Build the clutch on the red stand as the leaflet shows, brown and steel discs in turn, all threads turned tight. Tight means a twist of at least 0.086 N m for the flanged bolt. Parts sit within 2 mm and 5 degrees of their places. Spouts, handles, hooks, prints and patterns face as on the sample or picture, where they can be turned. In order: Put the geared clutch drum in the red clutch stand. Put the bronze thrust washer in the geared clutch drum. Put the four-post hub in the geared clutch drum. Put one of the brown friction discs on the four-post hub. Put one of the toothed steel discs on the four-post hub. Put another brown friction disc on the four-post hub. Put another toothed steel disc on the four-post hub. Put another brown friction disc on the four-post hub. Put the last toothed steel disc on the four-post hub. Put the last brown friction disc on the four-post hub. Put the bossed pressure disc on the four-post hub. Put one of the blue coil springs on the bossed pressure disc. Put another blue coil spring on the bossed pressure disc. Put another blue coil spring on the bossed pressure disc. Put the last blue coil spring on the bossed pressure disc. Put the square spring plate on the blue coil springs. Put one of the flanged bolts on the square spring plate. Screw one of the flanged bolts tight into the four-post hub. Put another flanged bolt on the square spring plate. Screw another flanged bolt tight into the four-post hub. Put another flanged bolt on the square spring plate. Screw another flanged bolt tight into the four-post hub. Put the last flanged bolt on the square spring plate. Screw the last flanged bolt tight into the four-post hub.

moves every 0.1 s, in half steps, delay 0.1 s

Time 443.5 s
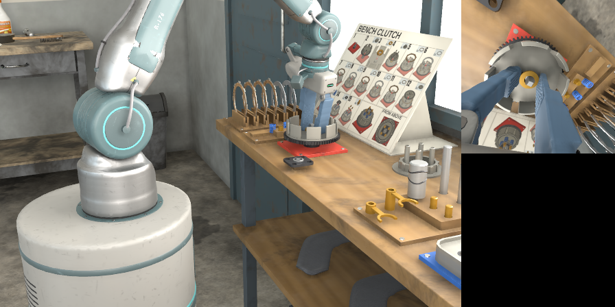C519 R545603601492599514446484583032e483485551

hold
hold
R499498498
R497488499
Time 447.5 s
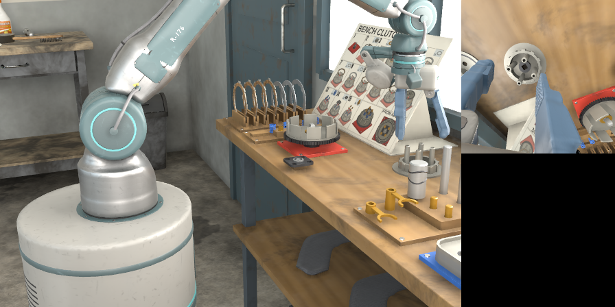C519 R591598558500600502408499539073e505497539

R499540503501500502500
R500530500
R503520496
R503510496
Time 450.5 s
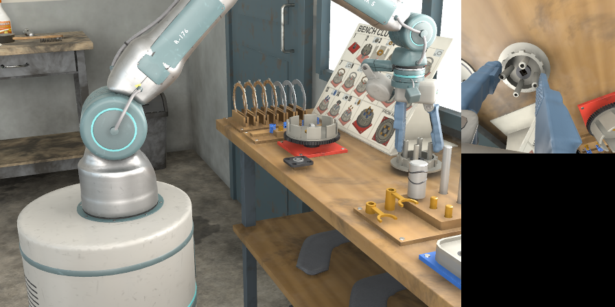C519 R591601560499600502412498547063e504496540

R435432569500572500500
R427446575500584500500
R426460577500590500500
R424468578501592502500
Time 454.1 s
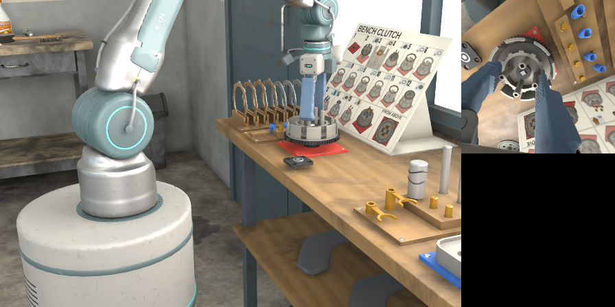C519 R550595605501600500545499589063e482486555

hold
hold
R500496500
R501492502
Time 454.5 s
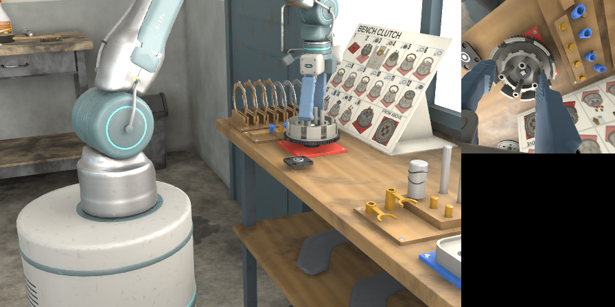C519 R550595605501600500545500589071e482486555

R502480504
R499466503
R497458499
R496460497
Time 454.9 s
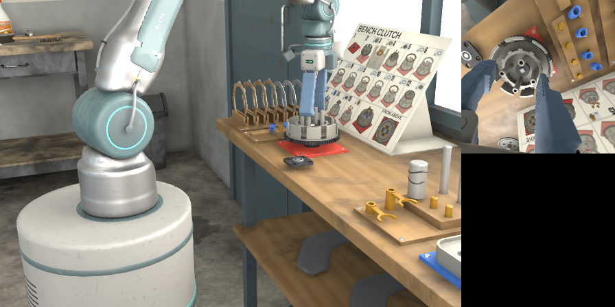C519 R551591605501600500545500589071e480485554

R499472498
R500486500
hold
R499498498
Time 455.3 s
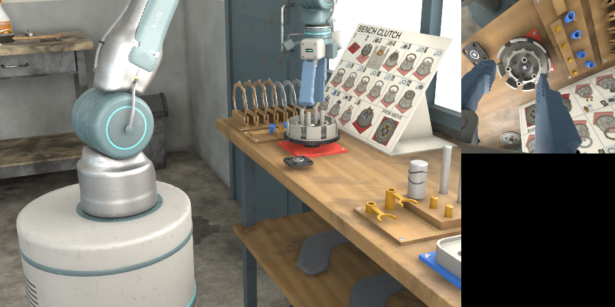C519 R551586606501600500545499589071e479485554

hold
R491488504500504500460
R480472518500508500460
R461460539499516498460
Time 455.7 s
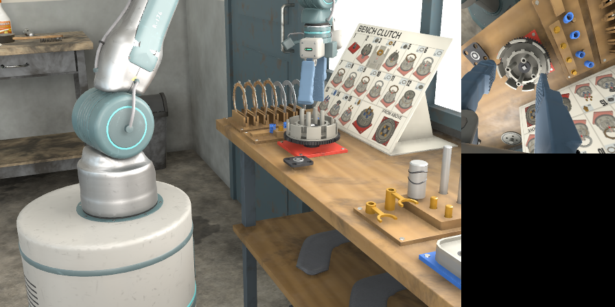C519 R549584607500600500547500588071e478484554

R442456559501524497500
R427462575502532499460
R420468583503540501479
R417480586501544502500
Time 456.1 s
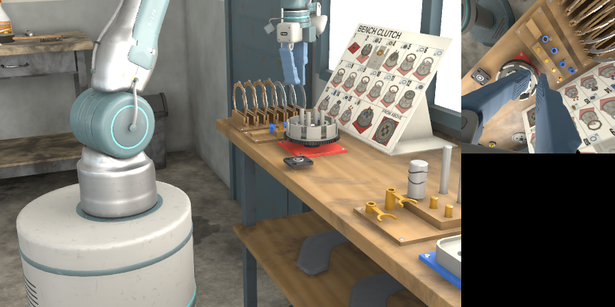C519 R536577622502600500565499576009e471483557

R416486589501546502500
R416492589503548501500
R415496587503546501500
R418504584503540501500
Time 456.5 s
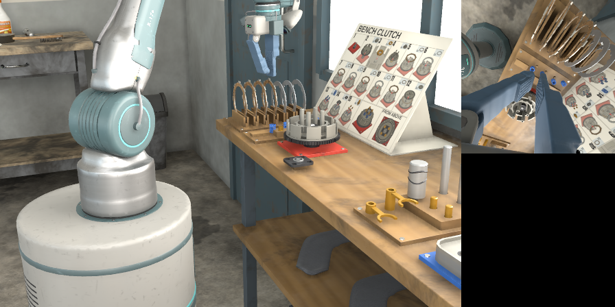C519 R519575640502600500586499550009e467484565

R424512578503534501500
R437514563503526501500
R455516544501518502500
R474510524
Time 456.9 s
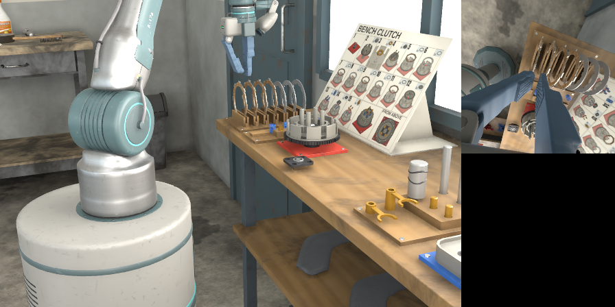C519 R506578655501600500595499533009e464487573

R489506510
hold
hold
hold
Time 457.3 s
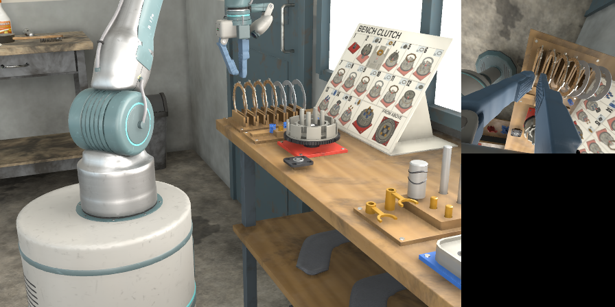C519 R504579656501600500595499532009e464488574

R498496496
hold
hold
R500496496
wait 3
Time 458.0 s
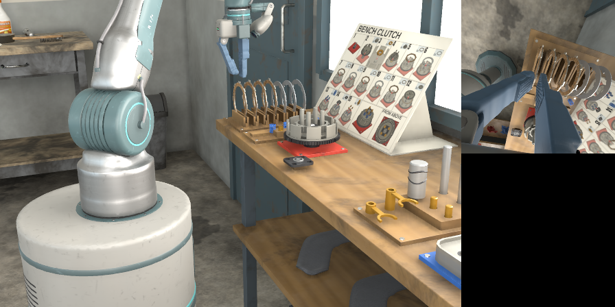C519 R504579656501600500595499532009e463488574

R499514498500502500500
R499530498498502501500
R501540497
R500536496
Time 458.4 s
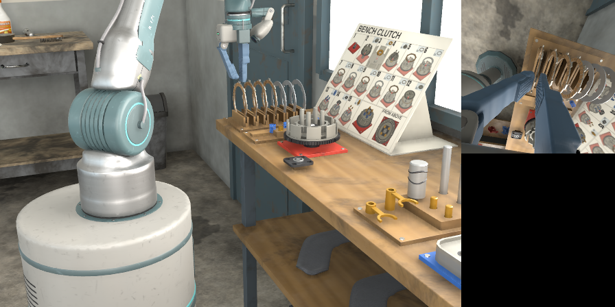C519 R505584656500600499595500531009e464489576

R497526495
R496516495
R496506497
hold
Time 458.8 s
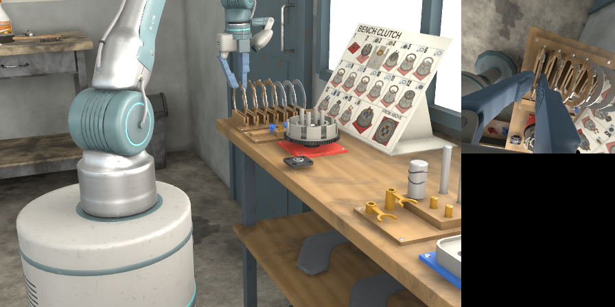C519 R504589656500600499595500531009e465490576

hold
R498498496500500500491
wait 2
R499496498
hold
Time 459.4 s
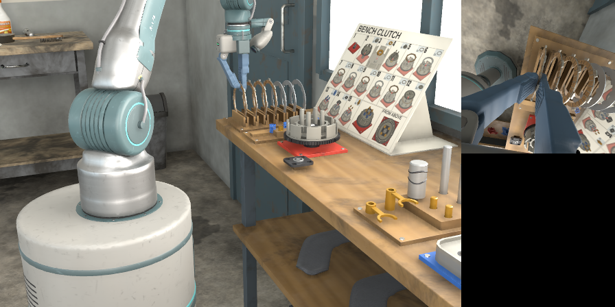C519 R504589656500600499595500531002e465490577

hold
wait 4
R502496499
hold
hold
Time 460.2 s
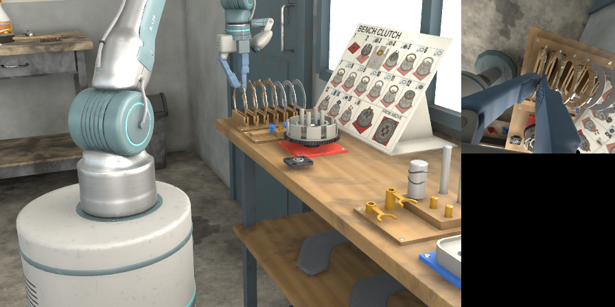C519 R504589656500600498595500531002e465490577

hold
R499476498
R500456496
R498444487502498495500
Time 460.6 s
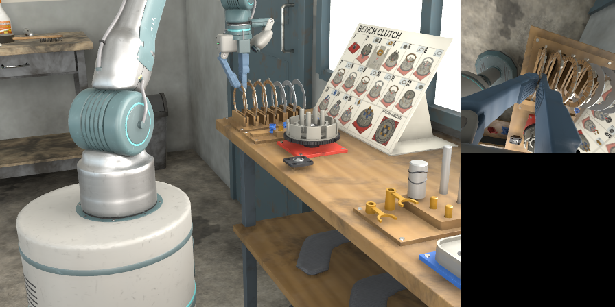C519 R504587656500600499595500531002e464489576

R499450474503492492500
R503452450507480486500
R514456427510468480500
R528460411515458471500
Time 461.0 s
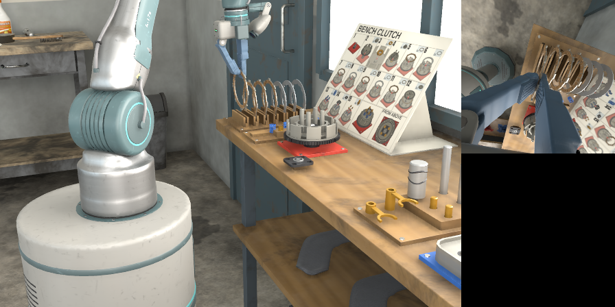C519 R505577649507600503591492540002e459482563

R540468408521450465500
R545476414526448466500
R544482421527448469500
R539488437526454476500
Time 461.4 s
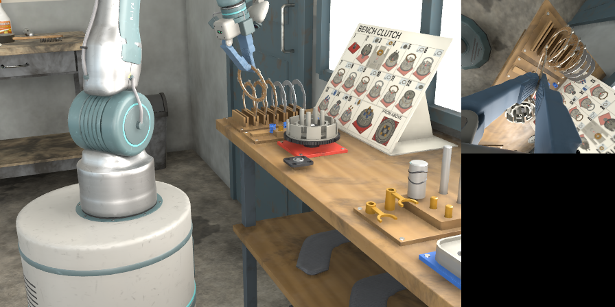C519 R513571631526594524568465565002e449473538

R532492451523462482500
R528494458522466485500
R526496461520470486500
R525496464519472489500
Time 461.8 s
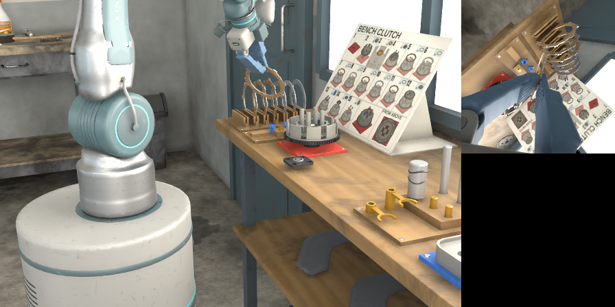C519 R520570621527584547543445572002e444472528

R522498467517474490500
R522498467518472491500
R525498464523468491500
R528498462525466492500
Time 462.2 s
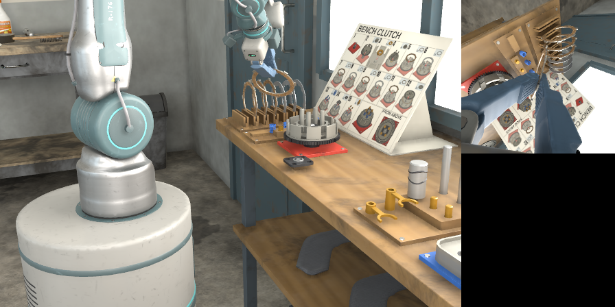C519 R525570614522575563525434570002e445472527

R534500459530464492500
R537502456532460493500
R543506451534458497500
R545508450533458500500
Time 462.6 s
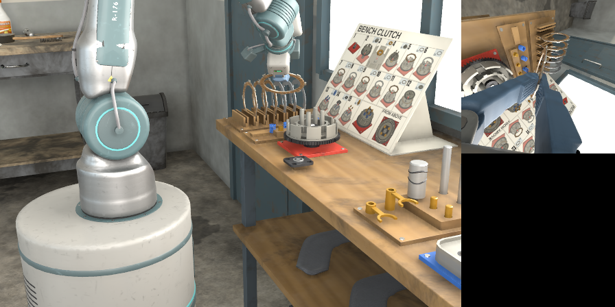C519 R532571605506558581504419558002e461474530

R546514449532460502500
R547518451530462503500
R548524457526466503500
R544528466520472504500
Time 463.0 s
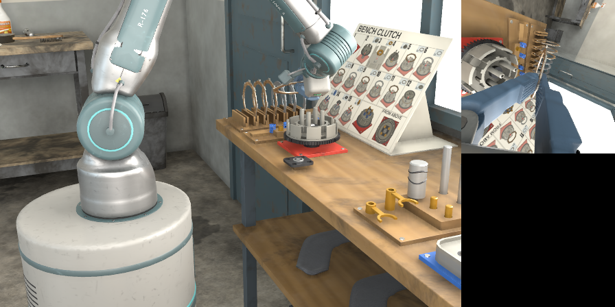C519 R543574595482539590492408538002e489485529

R532528478513482505500
R519524489508490503500
R507516497
hold
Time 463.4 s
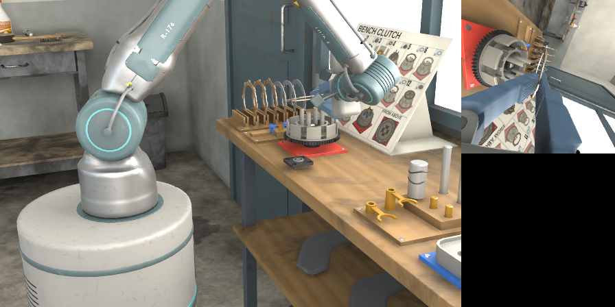C519 R549580590470530590490405528002e502493528

R498500501500500500500
hold
hold
R498506505496500497500
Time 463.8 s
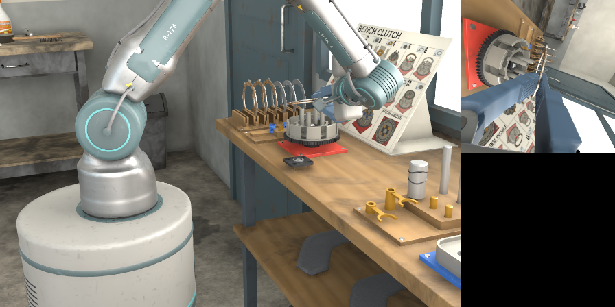C519 R549581590470530590490405528002e502493528

R500520509494502496500
R500528509492502497500
R498528505495500498500
R497522504
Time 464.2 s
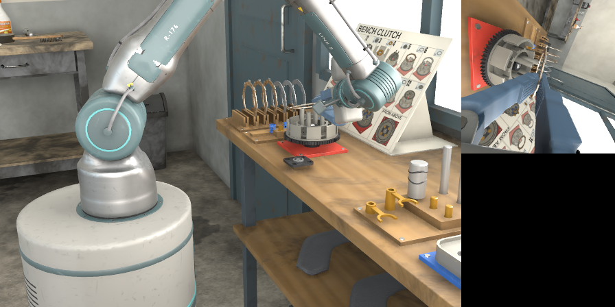C519 R550585591471534589489406532002e504494529

R496520502
R498516501
R498514501
R498508501
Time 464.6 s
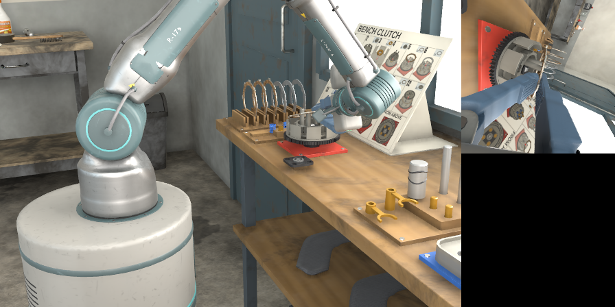C519 R550589592470534589488406532002e506496530

hold
hold
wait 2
R496498502
R495500503
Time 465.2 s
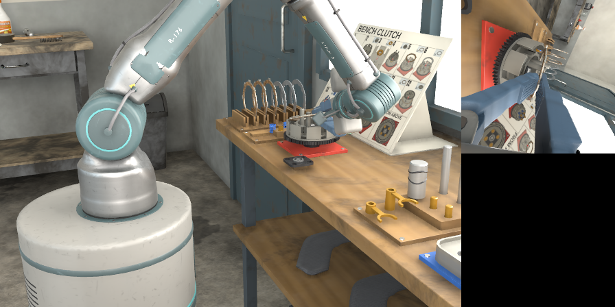C519 R550590592471535589488406532002e506497530

hold
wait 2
R496496502500500500510
hold
R498498496
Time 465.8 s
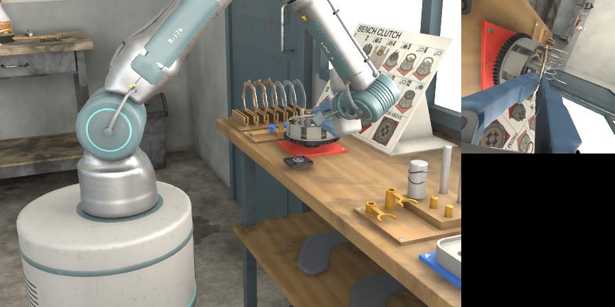C519 R550591592471535589488406533006e506496530

R505500482
R509500469
R514496456500500500494
R513490458499500498500
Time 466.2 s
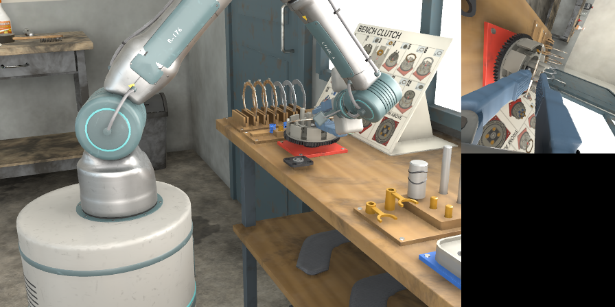C519 R551590588471534589488406532015e507497527

R508478479497498499500
R498466505494492496500
R490462536488484494500
R488464559485476492500
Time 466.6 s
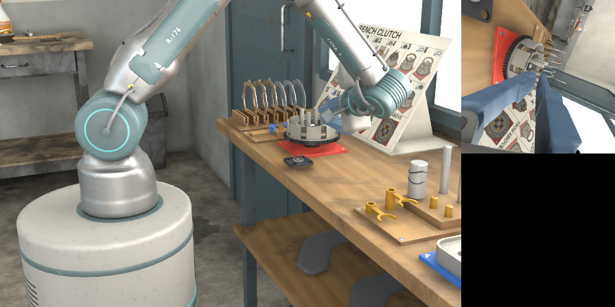C519 R552585585468537587486407534006e504495528

R485470576479468488500
R486476582474462483500
R484480583473460480500
R484486578474458477500
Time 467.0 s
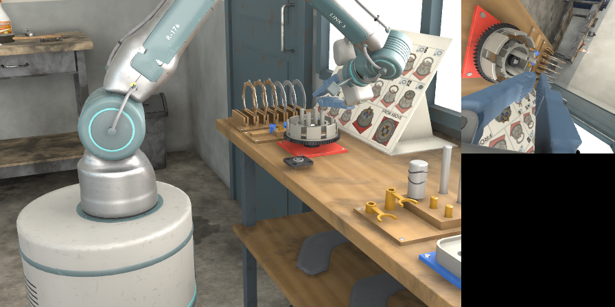C519 R550580601453554570468416543006e501494540

R485490576474456475500
R487494575476454474500
R489494574479452470500
R489496574480452467500
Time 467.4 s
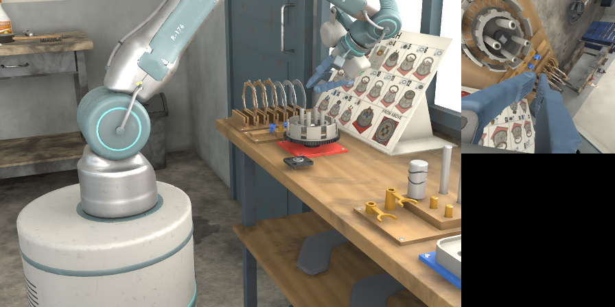C519 R548579617446574541440432543006e501498555

R491496578483452464500
R491498579486450462500
R492498586489448459500
R493498592491446458500
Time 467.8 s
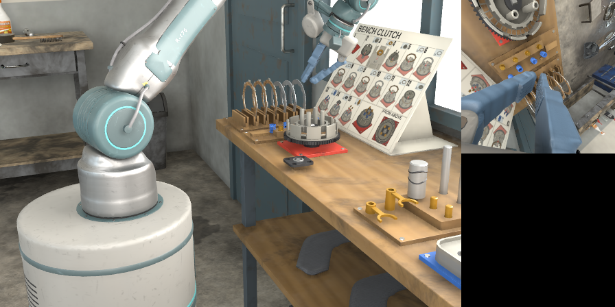C519 R546578633458590514413456523006e497503571

R492500604496444455500
R495502609501446455500
R493504610503452461500
R495506600505460469500
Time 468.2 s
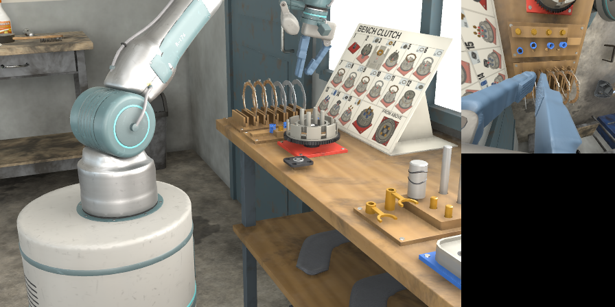C519 R545579655486599499402486487006e491511586

R495508578507472477500
R497506550507484486500
R499502521504494494500
hold
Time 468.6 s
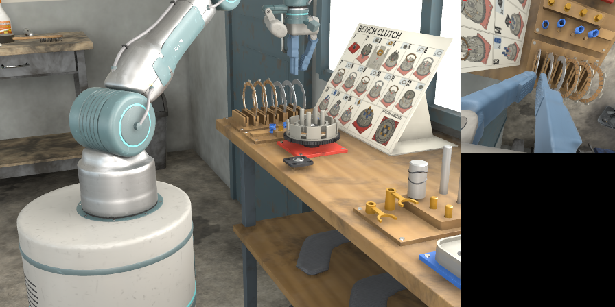C519 R545581670500600500405500469006e488516593

hold
hold
hold
hold
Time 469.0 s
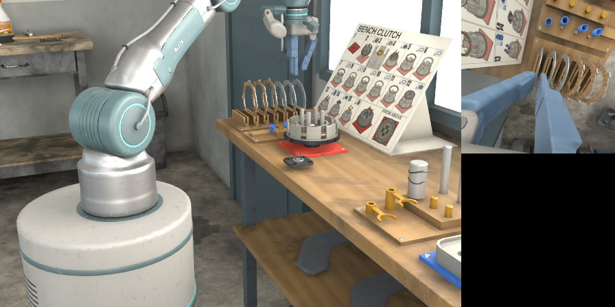C519 R545581670500600501405500469006e488516593

R500496496
R501496493
hold
hold
hold
